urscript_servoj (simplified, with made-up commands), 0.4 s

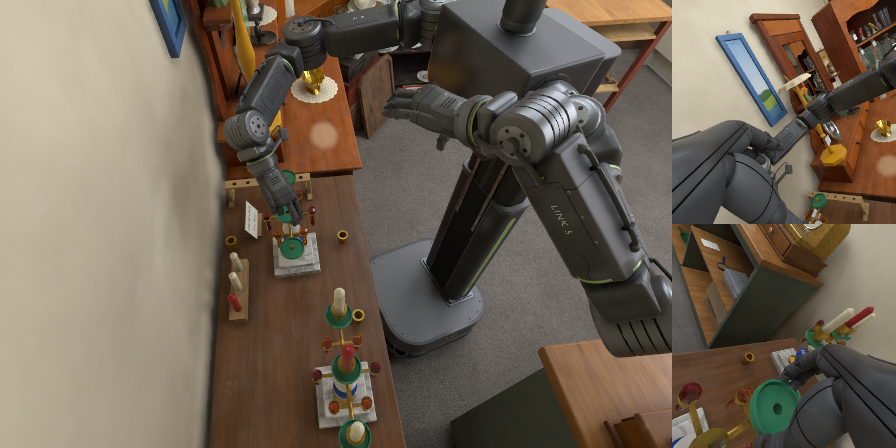R joints 81 24 -89 75 114 -65 -62, 526 -7 280, 0 -1 -100, -27 96 -1, 50, tips 13 9 104, 20 71 106, 5 72 105, -8 35 47, -18 35 43. L joints 56 69 -15 138 120 -63 12, 317 124 562, -2 -48 -88, -45 79 -42, 81, tips 13 10 103, 18 -89 104, 3 -90 105, -11 -90 102, -24 -88 86. Torso joints 834. Base. Camera 619 512 951, -22 -54 -81, -93 38 0
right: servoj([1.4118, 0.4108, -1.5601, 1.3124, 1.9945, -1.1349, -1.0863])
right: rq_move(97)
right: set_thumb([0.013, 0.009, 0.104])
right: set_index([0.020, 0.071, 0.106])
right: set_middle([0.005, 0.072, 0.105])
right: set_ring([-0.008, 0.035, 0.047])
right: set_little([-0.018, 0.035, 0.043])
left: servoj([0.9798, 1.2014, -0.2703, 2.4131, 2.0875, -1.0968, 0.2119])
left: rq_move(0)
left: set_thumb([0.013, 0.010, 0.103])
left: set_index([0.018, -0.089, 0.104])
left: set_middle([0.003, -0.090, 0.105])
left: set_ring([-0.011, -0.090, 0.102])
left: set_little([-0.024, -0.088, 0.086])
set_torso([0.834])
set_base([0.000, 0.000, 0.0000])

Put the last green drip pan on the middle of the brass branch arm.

right: servoj([1.4193, 0.3737, -1.5681, 1.1124, 2.1020, -1.2826, -1.3643])
right: rq_move(143)
right: set_thumb([0.013, 0.021, 0.103])
right: set_index([0.019, 0.065, 0.106])
right: set_middle([0.005, 0.065, 0.104])
right: set_ring([-0.009, 0.036, 0.046])
right: set_little([-0.018, 0.036, 0.043])
left: servoj([0.9845, 1.2004, -0.2704, 2.4124, 2.0890, -1.0990, 0.2143])
set_torso([0.833])
set_base([0.000, 0.000, -0.0002])
